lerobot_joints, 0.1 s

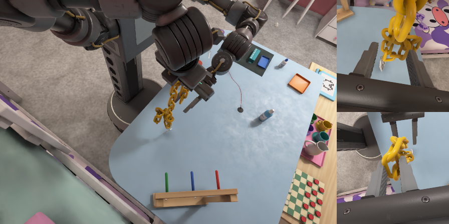R joints -27 144 49 101 -59 65 -106, 442 -238 408, -13 37 -92, 99 -2 -15, 20. L joints 84 7 -80 97 -43 5 -99, 451 -191 208, -13 -84 -53, -99 16 0, 46. Torso joints 629. Base. Camera 586 -514 793, -23 40 -89, 76 64 9
{"right_j1.pos": -26.5, "right_j2.pos": 144.5, "right_j3.pos": 49.4, "right_j4.pos": 101.4, "right_j5.pos": -59.5, "right_j6.pos": 65.2, "right_j7.pos": -105.8, "right_grip.pos": 18, "left_j1.pos": 84.1, "left_j2.pos": 7.2, "left_j3.pos": -79.6, "left_j4.pos": 97.3, "left_j5.pos": -43.0, "left_j6.pos": 5.2, "left_j7.pos": -99.1, "left_grip.pos": 42, "t1.pos": 629.1, "forward.pos": 0.0, "left.pos": 0.0, "turn_left.pos": 0.0}

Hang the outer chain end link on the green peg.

{"right_j1.pos": -26.5, "right_j2.pos": 144.5, "right_j3.pos": 49.4, "right_j4.pos": 101.3, "right_j5.pos": -59.5, "right_j6.pos": 65.3, "right_j7.pos": -105.8, "right_grip.pos": 0, "left_j1.pos": 84.2, "left_j2.pos": 7.1, "left_j3.pos": -79.4, "left_j4.pos": 96.7, "left_j5.pos": -43.5, "left_j6.pos": 6.1, "left_j7.pos": -98.2, "left_grip.pos": 42, "t1.pos": 629.2, "forward.pos": 0.0, "left.pos": 0.0, "turn_left.pos": 0.0}
